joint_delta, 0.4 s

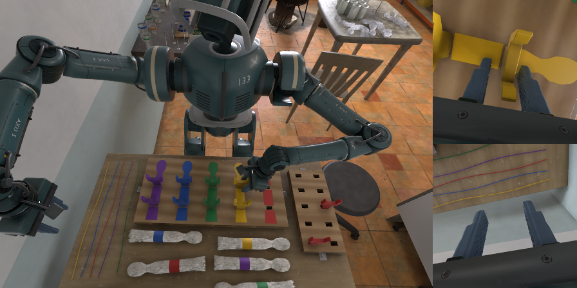R joints -42 137 30 72 -51 82 -82, 515 -406 221, -1 0 -100, 100 1 -1, 46. L joints 76 51 -91 131 -102 67 -9, 321 95 25, 1 -33 -94, -100 -1 0, 34. Torso joints 399. Base. Camera 650 -20 771, -56 0 -83, -3 100 2

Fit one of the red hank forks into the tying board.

R499500500499500500499500 L505618527424605499287500 B500500500
